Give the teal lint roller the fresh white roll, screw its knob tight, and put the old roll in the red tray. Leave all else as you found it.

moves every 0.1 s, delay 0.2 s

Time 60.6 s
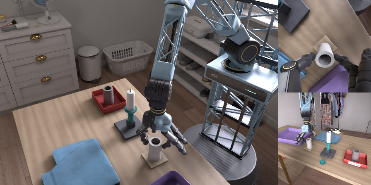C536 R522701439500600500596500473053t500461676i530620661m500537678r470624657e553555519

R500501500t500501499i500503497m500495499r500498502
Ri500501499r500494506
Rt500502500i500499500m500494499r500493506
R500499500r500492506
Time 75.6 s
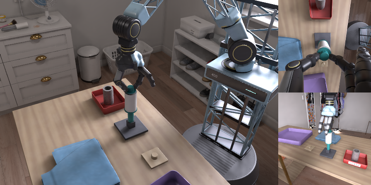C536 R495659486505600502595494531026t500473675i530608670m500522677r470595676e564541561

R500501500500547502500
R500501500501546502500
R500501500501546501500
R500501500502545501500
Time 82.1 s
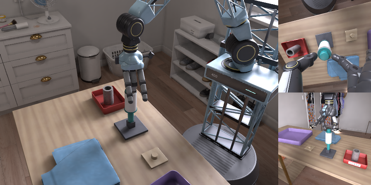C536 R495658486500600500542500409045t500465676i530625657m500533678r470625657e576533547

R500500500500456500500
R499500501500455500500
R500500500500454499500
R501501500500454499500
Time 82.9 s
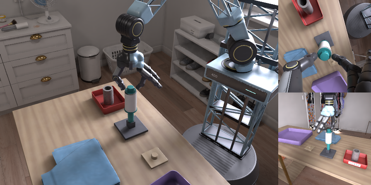C536 R495659486500600500597500524042t500466676i530625657m500532678r470625657e568538560

Rt500506500m500494500
R501500500500500500500t500510500m500491500
Rt500506500m500494500
Rt500502500m500495500
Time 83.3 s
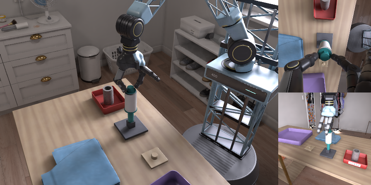C536 R495659486500600500587500550034t500470676i530625657m500528678r470625657e566539562

Rt500505498i500498502m500491497r500498502
R500501500500507500500t500511496i500494505m500483494r500493506
R500502500500525500500t500516494i500493506m500475490
R500502500500541500500i500492506r500492506
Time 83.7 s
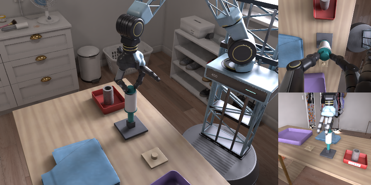C536 R495659487500600500589500546029t500473676i530623658m500526679r470623658e566539562

R500501500500547500500t500516494i500492506r500492506
R500501500500548501500i500492506r500492506
R501501500500547501500i500492505m500475490r500492505e510494486
R501501500501546501500i500492505r500492505
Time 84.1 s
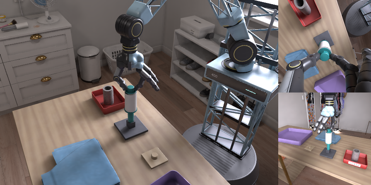C536 R495660487501600500599499483028t500474676i530613666m500526678r470613666e570536555

R500501500501545501500i500492505r500492505
R501501500501545501500i500492505r500492505
R501501500501545501500i500492505r500492505
R501502500501546501500i500492504r500493503
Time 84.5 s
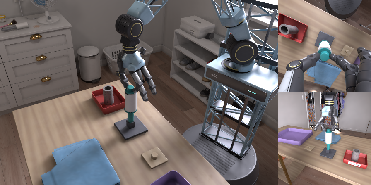C536 R495660486501600500566499425028t500474676i530604672m500526678r470604672e574534549

R501502500501546501500
R501501500501545501500
R501502500501545500500i500497501r500497501
R501502499501545500500
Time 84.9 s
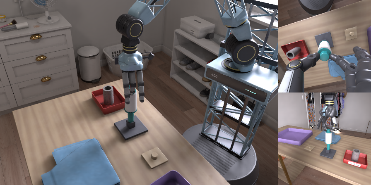C536 R495660486500600499503499400028t500474676i530596676m500526678r470597675e577533543

R501502499502545500500
R501502499502545500500e504499490
R501502499501545500500
R501502500501545500500
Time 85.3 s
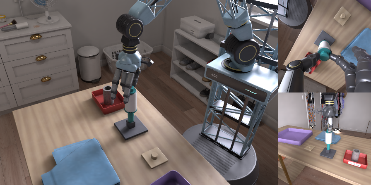C536 R495660486500600499440499420028t500474676i530594676m500526678r470595676e580532539

R501502499502545499500
R501502499501545499500
R501502499501545499500
R501502499501545499500
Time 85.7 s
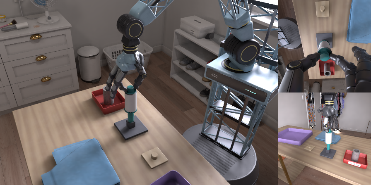C536 R494660486499600499403499476028t500474676i530594676m500526678r470594676e582531534

R500502499501545499500
R501502499500545499500
R500502499500545499500
R500502499500545499500
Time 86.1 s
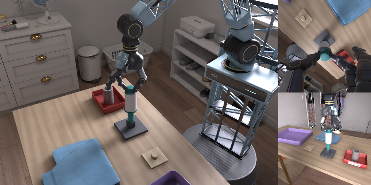C536 R494660486499600500409499542028t500474676i530594676m500526678r470594676e584531529

R501502499500545499500
R501502499500545499500e501501492
R500502499500546499500
R500502499500546499500
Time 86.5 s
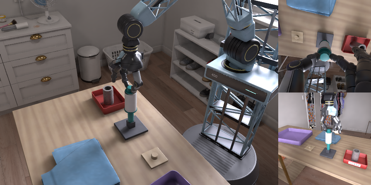C536 R495660486499600500455499589028t500474675i530594676m500526678r470594676e586531525

R501502499500545500500
R501502499500545500500
R500502500499545500500
R500501499499542500500t500512496m500481493
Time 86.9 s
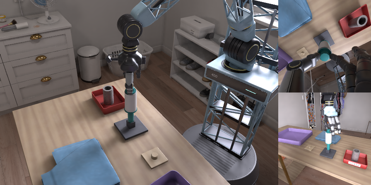C536 R495660486500600501522499598028t500474675i530594676m500526678r470594676e588532520

R501500499499526500500t500504499m500493498
R500499499t500499500m500501500
R500499500500501500500
Rt500499500m500501500
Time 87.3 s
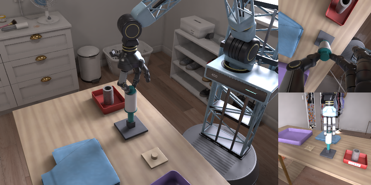C536 R494660486500600500558500581029t500474676i530594676m500527679r470594676e589532518

Rt500499500m500502500
Rt500497500m500504500
R500499500499498500500t500492500i500510495m500506500r500510495
R501499499499483500500t500492500i500519489m500504500r500517491
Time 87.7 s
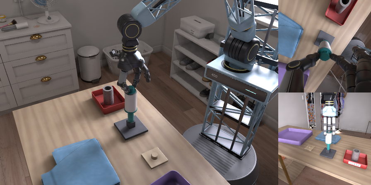C536 R495660486500600501558499581033t500472676i530594676m500528679r470594676e589532518

R501499500500465500500t500495500i500520489r500517491
R501499500500457500500i500519487r500516490
R501499499499455500500i500513490r500514490e495498514
R501499500499455500500i500509493r500511491
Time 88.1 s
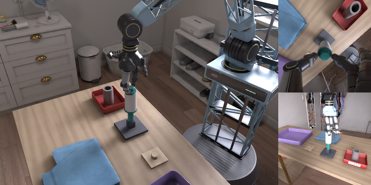C536 R495659486500600500520500598044t500465676i530615665m500532679r470612667e588531520

R500500501500455500500r500507494
R500500500500455500500i500503498r500504496
R500500500500456500500
R500500501499456499500
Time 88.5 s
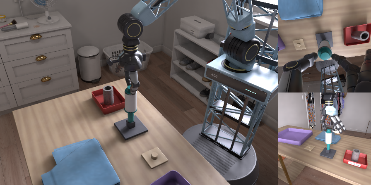C536 R495659486500600501453499588044t500465676i530625657m500532679r470623658e586531525

R500500500499455499500
R500500500500455500500
R500500500500456500500
R500500500500456500500
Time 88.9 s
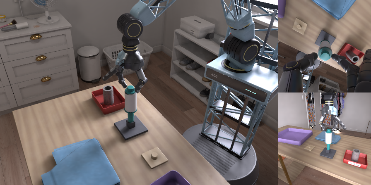C536 R495659486500600500408500539044t500465676i530624658m500532679r470624657e585531529

R500500500499455499500
R500500501499455499500e494501514
R500500501500456500500
R499500501500456500500
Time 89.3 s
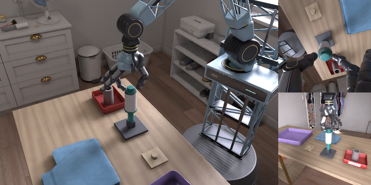C536 R495659486500600500404500473044t500465676i530624658m500532679r470624657e582531534

R500500499500455500500
R500500500499455499500
R500500500499455499500
R500500500500456500500
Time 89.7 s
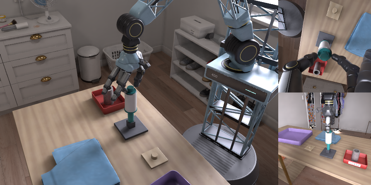C536 R495659486500600500442500418044t500465676i530624658m500532679r470625657e580532538

R500500500500456500500
R500499500500455500500e492502514
R499500501500455500500
R500500501500456500500
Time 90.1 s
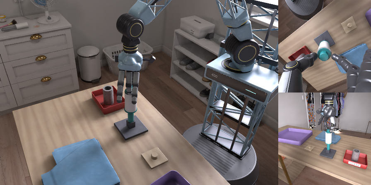C536 R495659486500600500506500400044t500465676i530624658m500532679r470625657e578532543

R501500500499456499500
R500500500500455499500
R499500500500455500500
R500500499499456500500
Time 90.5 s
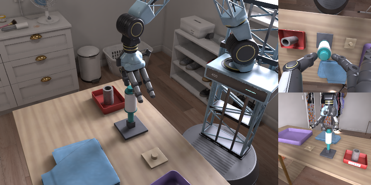C536 R495659486500600500568500426044t500465676i530624658m500532679r470625657e574534549

R500500500499456500500
R500501501500455500500
R500501500500453500500t500501500m500498499
R500501500500453499500e487510519
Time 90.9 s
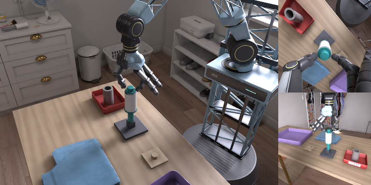C536 R495659486500600500599500485044t500465676i530624658m500532679r470625657e571535554

R500501500500454499500t500505499i500499500m500491498r500498502
R499502500500466500500t500503500i500501499m500497500r500500501
R500501500500485500500t500506500m500495500
R501501500500497500500t500508501m500497501
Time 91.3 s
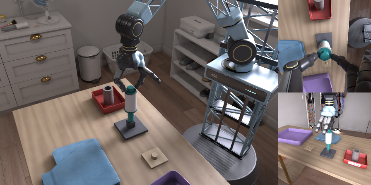C536 R495660486500600500588500547035t500468675i530621660m500527677r470624657e566539561

Rt500509500
Rt500505500m500501500
Rt500503499i500501499m500493498r500499501
Rt500508497i500498502m500484495r500496504
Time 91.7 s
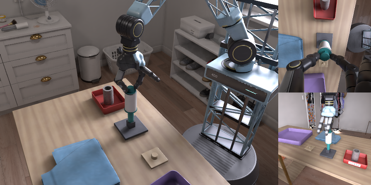C536 R495660486500600500587500550030t500474676i530623659m500527678r470624657e566539562

R501501500500512500500t500513495i500494505m500475491r500493506
R500501500500532500500t500514494i500491507r500491507
R500501500500544500500t500515494i500491507m500474490r500490507
R500502500500547501500i500493505r500493505
R501502500500547501500t500515495
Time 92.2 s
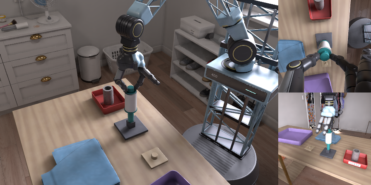C536 R495660486501600500598499521029t500474676i530614666m500526678r470614666e569537557

R501502500500546501500i500499501r500501499
R501502500501545501500
R501502500501545501500
R501502500501545501500
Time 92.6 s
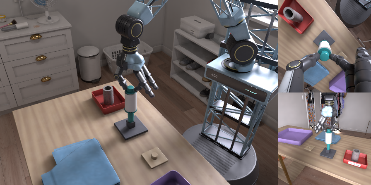C536 R495660486501600500589499454029t500473676i530607671m500525678r470605672e573535551

R501502500501545501500
R501502500501545501500e506497489
R501502500501545501500
R501502500501545500500
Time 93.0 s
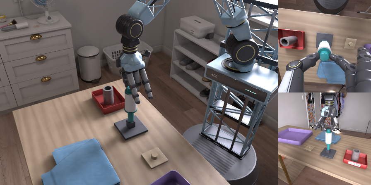C536 R495660486500600499540499408029t500473676i530608670m500525678r470603673e576533545

R501502499501545500500
R501502499501545500500
R502502499502545500500
R501502499502545500500
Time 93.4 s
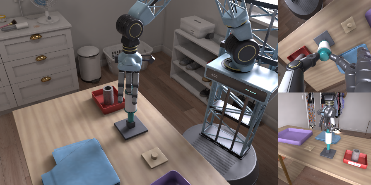C536 R495660486500600499473499404029t500473676i530608670m500525678r470603673e579532540

R501502499501545500500
R502502499501545499500
R501502499501545499500
R501502499501545499500
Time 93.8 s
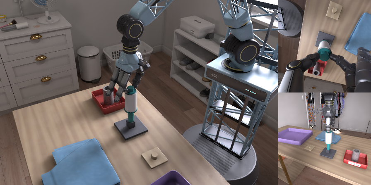C536 R495660486499600499418499442029t500473676i530608670m500525678r470603673e582531535

R501502499501545499500
R501502499501545499500
R501502499501545499500e501501492
R501502498500545499500
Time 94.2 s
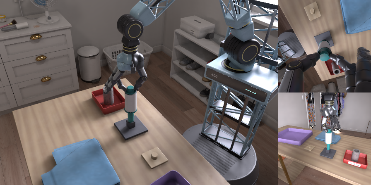C536 R494660486499600500400499506029t500473676i530608670m500526678r470603673e584531530

R501503499500545499500
R501502499500544499500
R501502498500544499500
R501503499500545499500
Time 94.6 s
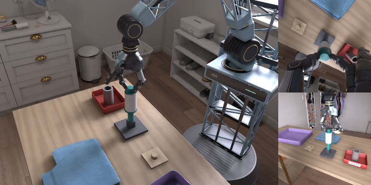C536 R494660486499600501426499568029t500474676i530608670m500526678r470603673e585531527

R501503499500545500500
R501502499499545500500
R501502499499545500500
R500503499499545499500
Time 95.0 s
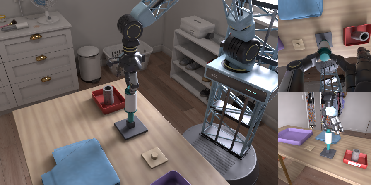C536 R495660486499600501485499599029t500474676i530608670m500526678r470603673e588531522

R500503499499545500500
R500502499500538500500t500509497m500484495r500503498
R501500499500520500500t500502499m500497499r500501500
R500500500499506500500t500499500m500501500
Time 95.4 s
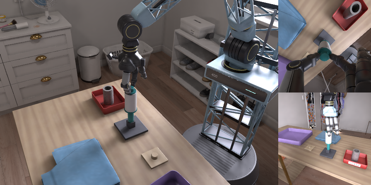C536 R495660486500600501549499587029t500474676i530608670m500526678r470603673e589532517

hold
R501499500t500499500m500501500
Rt500499500m500502500
Rt500495500i500502499m500505500r500501499
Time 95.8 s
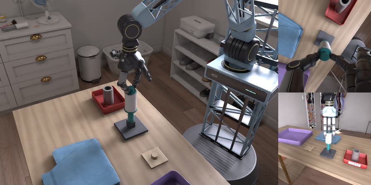C536 R495660486500600500559500581031t500472676i530608670m500527678r470603673e590532517

R500500500500494500500t500492500i500508494m500505500r500511493
R500500500500477500500i500512491m500504500r500513491
R500499500500462500500t500496500i500510492r500516488e495498513
R500498500499456500500t500499500i500507495
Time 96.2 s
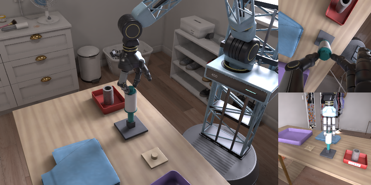C536 R495660486500600500552500585040t500467676i530611668m500531678r470609670e589532518

R500498500499455500500i500505496r500509493
R500499500500455500500i500505496r500509492
R500500500500455500500i500506495r500505496
R500500500499455499500r500504497
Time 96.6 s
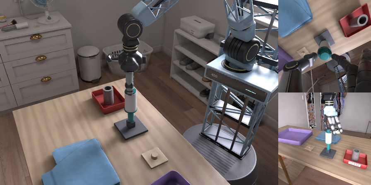C536 R495659486500600500489500599044t500465676i530620662m500532678r470620662e587531523

R500500500499456499500
R500500500500456500500
R500500500500455500500
R500499500500455500500r500501499
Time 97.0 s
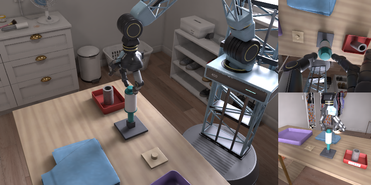C536 R495659486500600500429500571044t500465676i530624657m500532678r470624658e585531527

R500500501499456500500
R500500501499456499500
R500500500500455499500r500502498
R500500499500455500500
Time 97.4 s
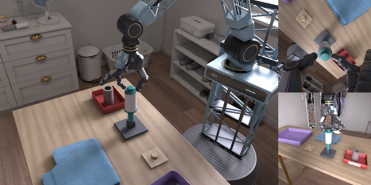C536 R495659486500600500401500510044t500465676i530625657m500532678r470623658e584531531

R500500500499455500500e494501513
R500500501499456500500
R499500501500456500500
R500500499500455500500
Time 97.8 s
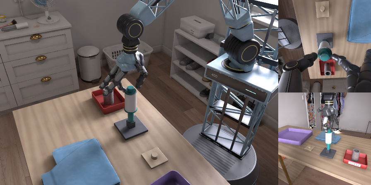C536 R495659486500600500416500445044t500465676i530625657m500532678r470623659e581531536

R500500500500455499500
R500500501500456499500
R500500500500456500500
R500499499500455500500
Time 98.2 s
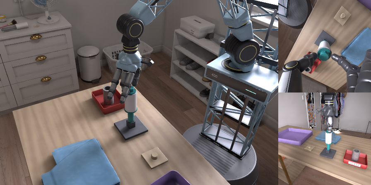C536 R495659486500600500469500405044t500465676i530625657m500532678r470623659e579532540

R500500500499455500500e492503515
R499500500499455499500
R500500501500456500500
R500500500500456500500
